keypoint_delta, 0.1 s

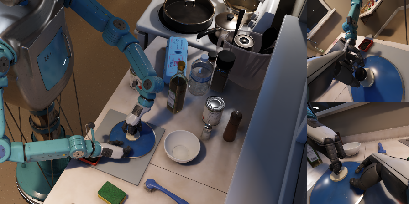R -32 1410 919, 42 62 67, 85 -1 -53, 10, tips 18 29 124, 16 64 124, 6 44 73. L 0 1371 975, 0 100 0, 56 0 83, 13, tips -6 -28 124, 35 -68 126, 7 -44 72. Camera 1448, 5 77 63, 100 -6 0

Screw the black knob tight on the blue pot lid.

R500505502494503501502503496t497497501i499503501m500500500 L501500500506501511492501490t516509501i484491500m500500500
